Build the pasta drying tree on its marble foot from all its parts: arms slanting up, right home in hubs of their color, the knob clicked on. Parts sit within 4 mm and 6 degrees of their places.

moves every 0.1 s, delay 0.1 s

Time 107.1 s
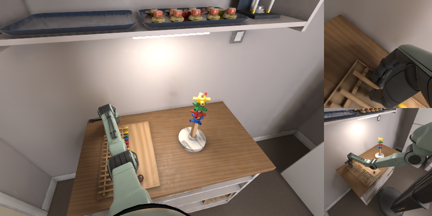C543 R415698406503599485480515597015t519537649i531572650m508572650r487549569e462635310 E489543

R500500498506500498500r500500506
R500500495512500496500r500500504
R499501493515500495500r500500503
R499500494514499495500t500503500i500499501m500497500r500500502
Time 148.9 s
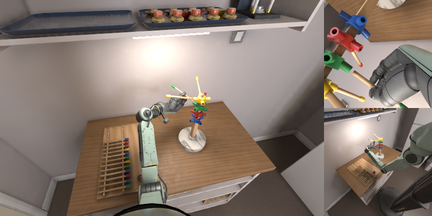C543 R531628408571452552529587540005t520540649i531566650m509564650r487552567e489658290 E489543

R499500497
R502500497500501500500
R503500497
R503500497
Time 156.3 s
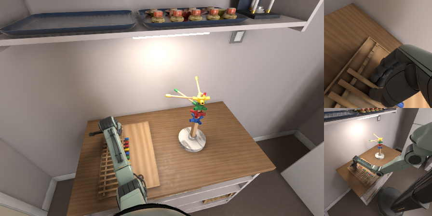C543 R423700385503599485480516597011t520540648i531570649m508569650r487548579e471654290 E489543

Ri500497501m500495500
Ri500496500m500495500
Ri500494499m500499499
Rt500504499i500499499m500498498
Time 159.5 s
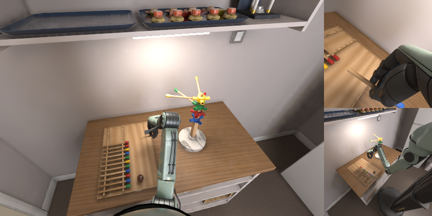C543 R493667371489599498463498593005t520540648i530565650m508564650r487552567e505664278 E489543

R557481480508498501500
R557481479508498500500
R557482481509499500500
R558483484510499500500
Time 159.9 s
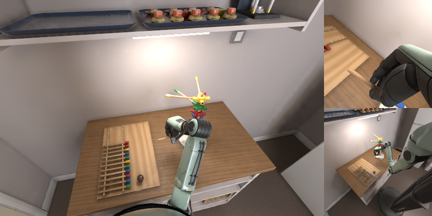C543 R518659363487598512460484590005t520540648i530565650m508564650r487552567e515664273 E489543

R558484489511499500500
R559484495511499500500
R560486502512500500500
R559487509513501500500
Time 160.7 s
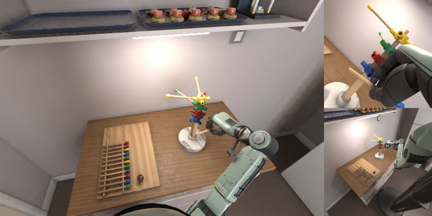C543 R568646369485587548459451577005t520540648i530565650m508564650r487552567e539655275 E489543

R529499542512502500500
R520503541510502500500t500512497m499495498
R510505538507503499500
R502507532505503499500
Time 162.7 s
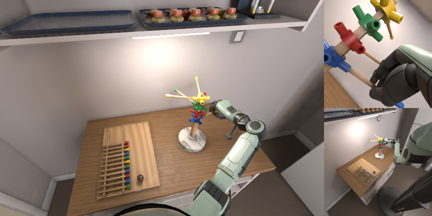C543 R575648398487576564458437566005t519541649i530566650m508565650r487552567e542649285 E489543

hold
hold
R498500498
R494501496500501500500
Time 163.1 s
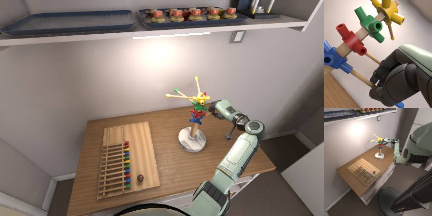C543 R575648398487576564458437566005t519541649i530566650m508565650r487552567e542649285 E489543

R492501495500502500500
R493501496500502500500t499511496i500496498
R495501497
R497501499t499508497i500497499m500496498
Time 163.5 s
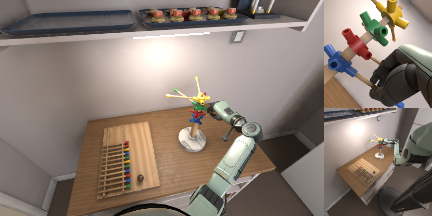C543 R572649396489576564460437567005t519541648i531565650m508565650r487552567e539652283 E489543

Rt500503499i499499500m500498499
Rt501500500i499500500m500501500
Rt501500500i499501500
Rt500499500i500501500m500501500
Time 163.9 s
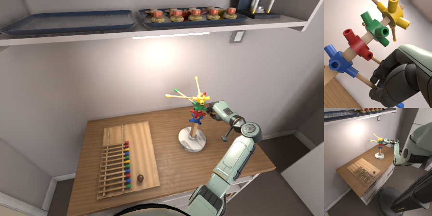C543 R571649396488576564460437567008t519539648i530566650m508566650r487552567e538652283 E489543

Ri500502500m500501500
Rt500497500i500503500m500503500
Rt500494500i500508500m500508500r500498503
Rt500495500i501508500m500509500r500497507
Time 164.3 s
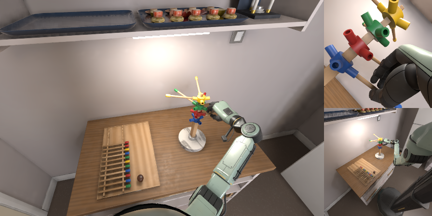C543 R571649396488576564460437567013t519537648i530569650m508568650r487552568e538652283 E489543

Rt500498500r500497508
R501501498t500502500r500499507
R502502496r500499505
R502499494r500500503
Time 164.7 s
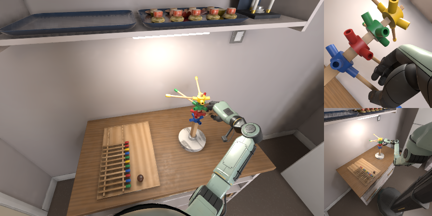C543 R572649395488576564460437567022t519535649i531576650m508576650r487549578e538652282 E489543

R502493491r500500502
R503487487
R503482483500501499500
R503478476499502499500t500503500i500496500m500496499
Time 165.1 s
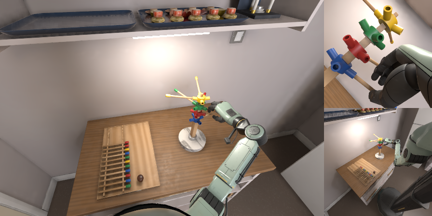C543 R573645391489576564460437567021t519536648i531576650m508576650r487549580e539653281 E489543

R502475466498503499500t501501500i500499500m500498499
R498476460497504498500t501505499i499497499m500496499r500500499
R492477456495505497500t500502500i500498500m500498500r500500501
R483482457493505496500i500499500m501500500r499500500
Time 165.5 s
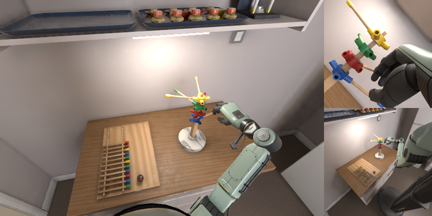C543 R572634372496579562462442572014t520540648i530573650m508572649r487549579e537657273 E489543

R474487460491505495500t500505499i500497499m500498499r500500498
R464495465489505495500t500501500i500499500m500500501r500499500
R453501470487505494500t500502500i500499500m500499500r501500500
R445507476486504494500t500498501i500501501m500501501r500500501
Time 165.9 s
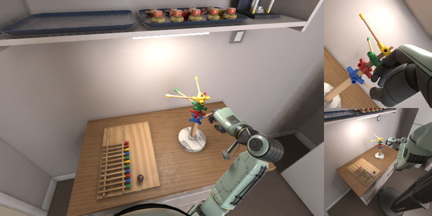C543 R557631356508587549465457583011t520541648i531571650m508572650r487548579e529661269 E489543

R440511482486503495500
R440513488486502497500
R443514494487501500500
R446516502489500501500
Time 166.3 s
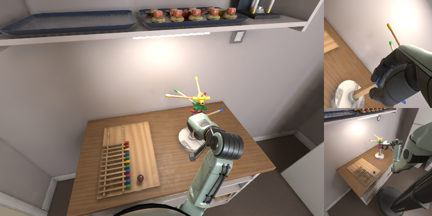C543 R532637349515594530467476591013t520540649i531572650m508572650r487548579e517664271 E489543

R448518510490499503500
R448519518491499504500
R448521525491499505500
R448523528492499505500
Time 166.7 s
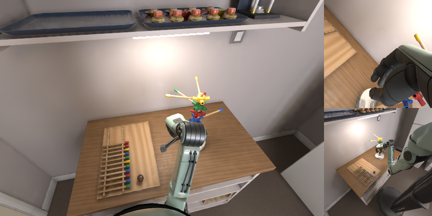C543 R512644354511598517467487594013t520540649i531572650m508572650r487548579e508665274 E489543

R449524529493499505500
R448525527493499504500
R447525524493500503500
R446526521494501502500
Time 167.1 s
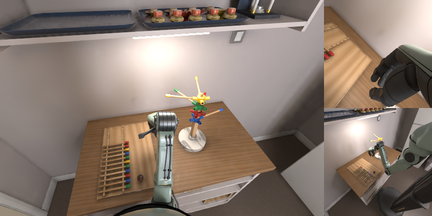C543 R485657367505600503467499594013t520540649i531572650m508572650r487548579e497663280 E489543

R445528518494502502500
R444528515495502501500
R444527514495503501500
R444527513496504501500
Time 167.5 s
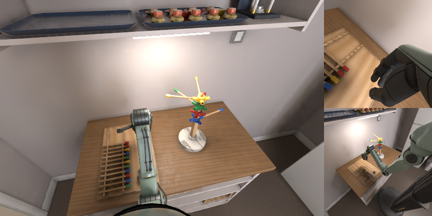C543 R463668373504600494470507595013t520540649i531572650m508572650r487548579e489661283 E489543

R443528512497504501500
R446527509497504500500
R450526507497504500500
R457525505499503501500
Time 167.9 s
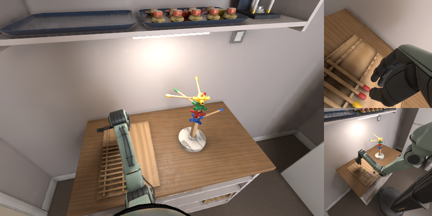C543 R439680377504599486476514596013t520540649i531572650m508572650r487548579e479658286 E489543

R466525503500502501500
R477524501500502501500
R487523501
R495517501
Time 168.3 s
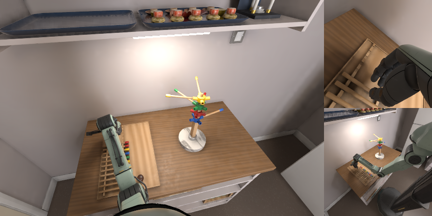C543 R425692378503599485479516597013t520540649i531572650m508572650r487548579e472657286 E489543

R499508501500500500500
hold
hold
hold
R501505499
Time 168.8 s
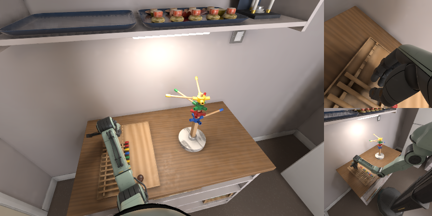C543 R424694378504599485479516597013t520540649i531572650m508572650r487548579e472657286 E489543

R501510498500501501500
R501511498
R500509499
R500508500
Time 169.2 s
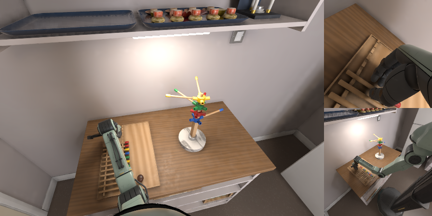C543 R424697378503599484480516597013t520540649i531572650m508572650r487548579e473658285 E489543

R500506500
R500503500
hold
Ri500498500m500498500
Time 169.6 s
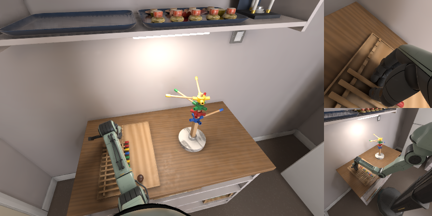C543 R424699378502599485480515597013t520540649i530572650m508572650r487548579e473658284 E489543

Ri500495500m500494500
Ri500495500
Ri500495500m500494500
R500502500i500495500m500494500
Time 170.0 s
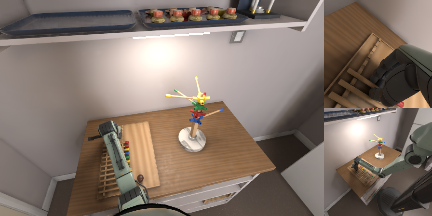C543 R424700378502599485480515597007t520540649i531567650m508567651r487548579e473658284 E489543

Rt500503499i500499499m500498499
Rt500508498i500498499m500498498r500500498
Rt501513496i499497498m500497497r500500496
Rt501513496i499496498m500496497
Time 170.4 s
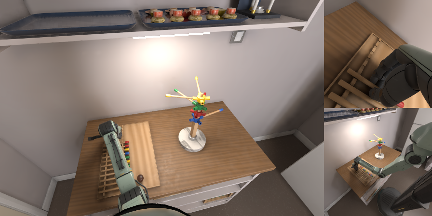C543 R424700378502599485480515597006t520541648i531566650m508566650r487548577e473658284 E489543

Ri499495498m499495497r500500496
Rt501512497r500500497
Rr500500497
Rr500501497
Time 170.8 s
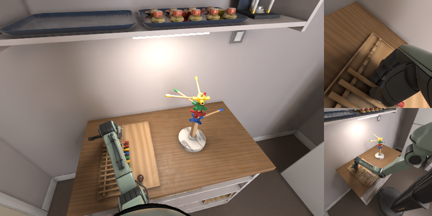C543 R424700378502599485480515597005t520541648i531566650m508566650r487548573e473658284 E489543

hold
R500499500r500501497
R500496500
R500491500m500494498r500501498
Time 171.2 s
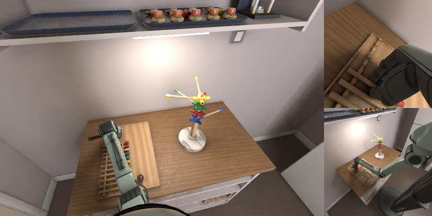C543 R424699378503599485480516597005t520542648i531566650m508566650r486550569e473658284 E489543

R501487500
R502485500r500502499
R506484500
R515482501501501500500
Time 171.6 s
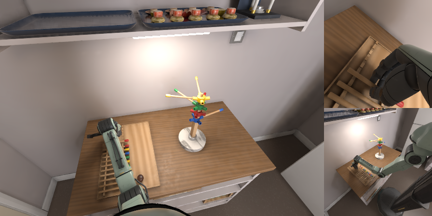C543 R426693378502599485480515597005t520542648i531566650m508566650r486552568e473657285 E489543

R526481502502501500500
R539481501503502500500
R550481500504503500500
R557481498504504499500
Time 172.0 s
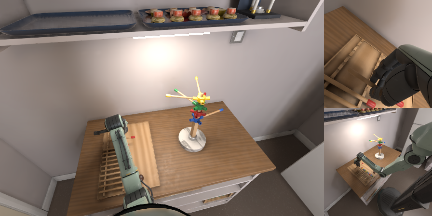C543 R439685378502599489483511598005t520542648i531566650m508566650r486552568e477659284 E489543

R560479497505504499500
R560478496506504499500
R561478494506504498500
R561478494507505498500
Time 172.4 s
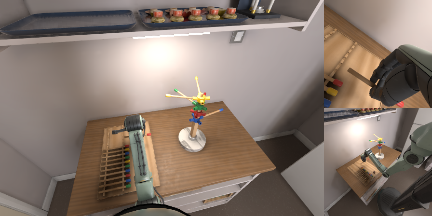C543 R469674377502600499489501599005t520542648i531566650m508566650r486552568e489664277 E489543

R560477494508505498500
R560477493508505497500
R560477492508506497500
R559477490508506497500
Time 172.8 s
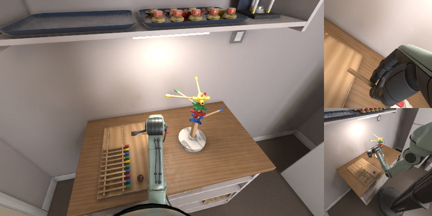C543 R492665374505599510496490599005t520542648i531566650m508566650r486552568e495666273 E489543

R559477489508506496500
R558477486508506496500
R557476484509506495500
R556476482509507495500
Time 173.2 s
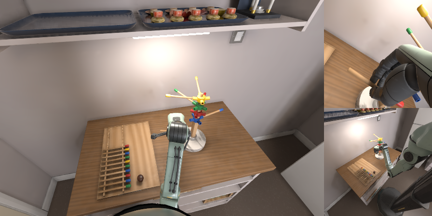C543 R522653368512596525505475597005t520542648i531566650m508566650r486552568e504667267 E489543

R556476481509507495500
R556476484509508494500
R556477488510508494500
R557478497511508494500
